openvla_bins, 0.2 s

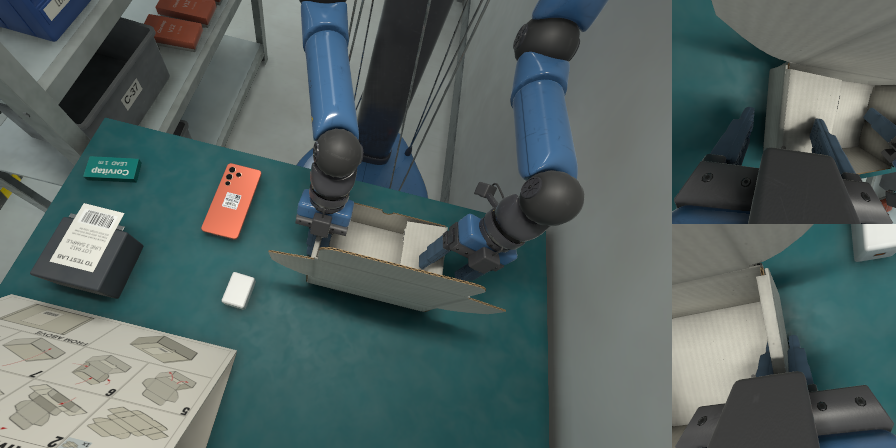R -38 48 698, -18 72 67, -97 -25 0, 14. L 198 81 639, -43 52 74, -88 -41 -23, 71. Base. Camera 687, 10 -38 -92

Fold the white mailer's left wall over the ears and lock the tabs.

128 128 128 128 128 128 30 120 129 134 115 136 118 155 128 128 128
